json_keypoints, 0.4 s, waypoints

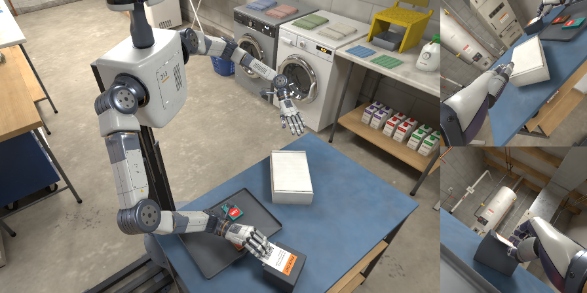R 563 -271 885, 82 -16 -56, 55 -10 83, 10, tips 16 34 125, 21 61 125, 4 57 126, -13 58 122, -28 58 109. L 499 353 924, 8 -16 -98, -62 76 -18, 30, tips 56 -104 74, 27 -143 97, 4 -153 102, -18 -145 98, -40 -123 85. Base. Camera 651 -788 1860, -30 67 -68, 93 36 -5
{"right": {"points": [464.8, -252.2, 951.2, 554.6, -269.8, 872.1, 570.9, -272.9, 897.0], "thumb": [15.5, 34.0, 124.6], "index": [20.7, 60.9, 125.2], "middle": [4.4, 56.9, 125.5], "ring": [-12.7, 58.1, 121.7], "little": [-27.8, 58.0, 109.4]}, "left": {"points": [489.3, 371.9, 1042.2, 483.5, 371.8, 919.7, 514.5, 333.7, 928.5], "thumb": [55.7, -103.6, 74.3], "index": [27.0, -143.5, 96.9], "middle": [4.2, -153.5, 101.9], "ring": [-17.5, -145.0, 97.6], "little": [-39.7, -123.1, 84.8]}, "base": [0.0, 0.0, 0.000]}

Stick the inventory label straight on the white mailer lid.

{"right": {"points": [465.1, -252.2, 950.6, 557.5, -270.5, 875.5, 568.4, -272.5, 892.2], "thumb": [15.4, 41.8, 124.6], "index": [20.7, 53.5, 125.3], "middle": [4.4, 50.4, 125.6], "ring": [-12.7, 51.6, 121.7], "little": [-27.8, 53.8, 109.4]}, "left": {"points": [489.1, 371.9, 1042.2, 483.3, 371.7, 919.8, 514.3, 333.7, 928.5], "thumb": [56.1, -103.9, 74.3], "index": [27.0, -143.6, 96.7], "middle": [4.0, -153.2, 102.1], "ring": [-17.2, -144.7, 97.9], "little": [-39.8, -122.8, 85.3]}}
